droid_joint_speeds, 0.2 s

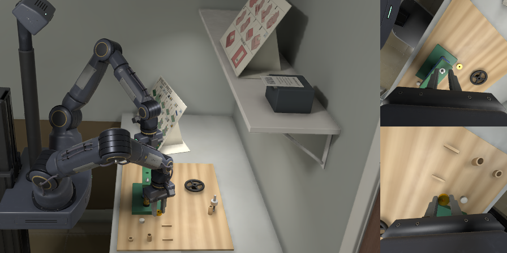R joints 18 47 32 106 -58 53 -69, 453 -157 54, 0 0 -100, -87 -50 0, 28. L joints -19 33 14 103 -29 59 -7, 410 36 174, 0 0 -100, 84 54 0, 23. Torso joints 521. Base. Camera 354 -1588 1190, 12 88 -47, 99 -9 8

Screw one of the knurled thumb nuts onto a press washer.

[0.05, -0.39, 0.38, -0.05, 0.39, 0.45, -0.72, 1.00, 0.18, -0.24, -0.11, 0.01, 0.10, 0.09, 0.07, 0.60, 0.000, 0.000, 0.000, 0.00]
